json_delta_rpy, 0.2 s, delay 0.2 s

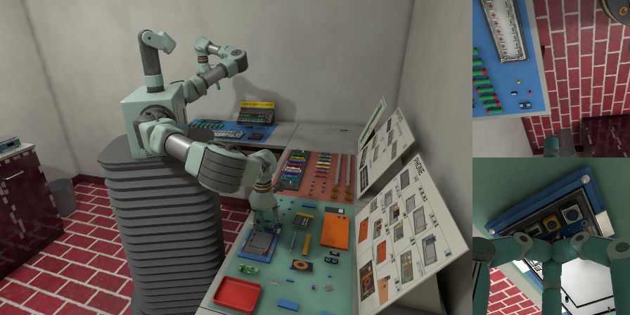R 372 -279 821, 0 0 -100, 14 -99 0, 0, tips 0 -8 133, 7 4 133, -6 4 133. L 163 588 1122, 0 0 -100, 0 -100 0, 142, tips 0 82 147, 71 -41 147, -71 -41 147. Base. Camera 281 -1075 1450, 1 91 -42, 100 -4 -6

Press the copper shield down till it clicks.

{"right": {"position": {"x": 0.1, "y": 0.6, "z": 3.7}}, "left": {"position": {"x": 0.2, "y": 0.4, "z": -0.2}}}
